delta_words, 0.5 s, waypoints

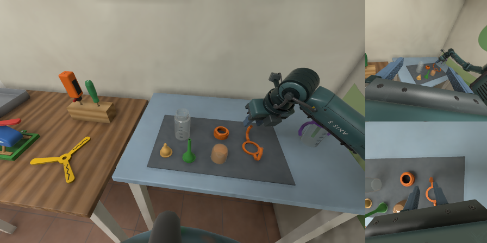R 233 372 411, -8 90 43, 99 4 10, 34. L -301 135 173, 71 7 70, 71 -10 -70, 110. Base. Camera 473, 0 67 74, 100 0 0

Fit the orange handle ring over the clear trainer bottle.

R right 17 down 20 away 10 tipnear 1 cw 5 tipright 3 L right 0 B500500500
